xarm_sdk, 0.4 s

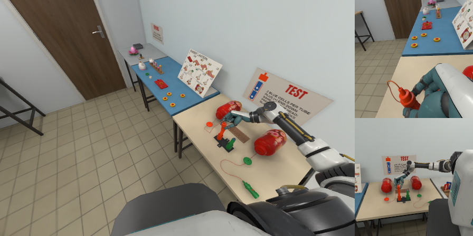R 421 -374 150, -14 70 -71, 98 20 1, 8, tips 15 30 124, 15 61 125, 7 45 63, -10 43 56, -22 42 51. Base. Camera 74 -23 691, 64 -14 -76, -21 -98 0
arm.set_servo_cartesian([420.8, -373.7, 150.2, 179.4, -45.1, 102.0])
arm.set_gripper_position(74)
arm.move_thumb(15.3, 29.5, 124.3)
arm.move_index(15.4, 60.9, 125.3)
arm.move_middle(6.7, 44.9, 62.6)
arm.move_ring(-9.8, 42.6, 55.8)
arm.move_little(-22.2, 42.2, 50.9)
base.move(0.0, 0.0, 0.0)

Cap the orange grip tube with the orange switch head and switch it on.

arm.set_servo_cartesian([422.9, -382.5, 145.2, 179.1, -52.6, 101.9])
arm.set_gripper_position(0)
arm.move_thumb(17.2, 50.3, 117.3)
arm.move_index(18.5, 41.4, 117.7)
arm.move_middle(6.6, 44.3, 63.3)
arm.move_ring(-10.0, 42.1, 56.3)
arm.move_little(-21.9, 42.2, 50.9)
